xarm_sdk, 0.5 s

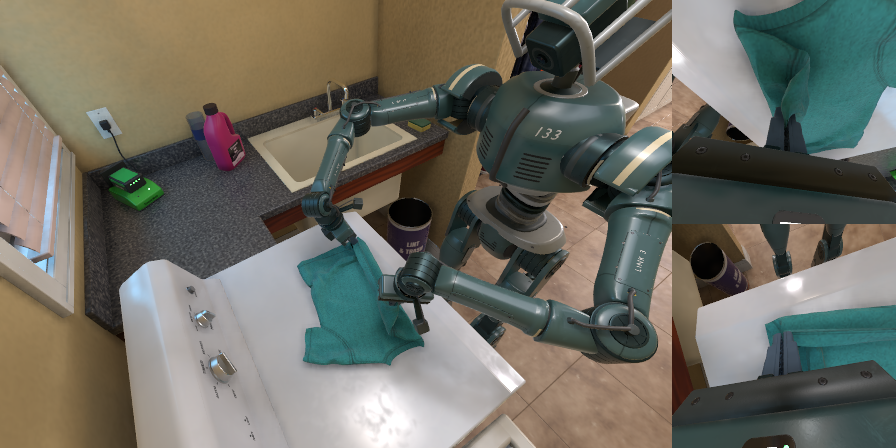R 462 -175 981, -46 2 -89, 5 100 0, 2. L 489 68 1003, -2 -31 -95, 84 -52 15, 3. Base. Camera 761 367 1686, -29 -64 -71, -87 48 -8
right.set_servo_cartesian([462.1, -175.4, 980.6, 179.8, -27.3, 177.3])
right.set_gripper_position(17)
left.set_servo_cartesian([489.0, 67.8, 1002.8, 170.9, 15.5, 56.0])
left.set_gripper_position(24)
base.move(0.0, 0.0, 0.0)

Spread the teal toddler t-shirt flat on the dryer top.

right.set_servo_cartesian([455.0, -176.4, 981.8, 180.1, -26.4, 176.9])
right.set_gripper_position(0)
left.set_servo_cartesian([476.9, 66.5, 1002.7, 169.8, 9.7, 36.3])
left.set_gripper_position(41)
base.move(0.0, -0.1, 0.0)
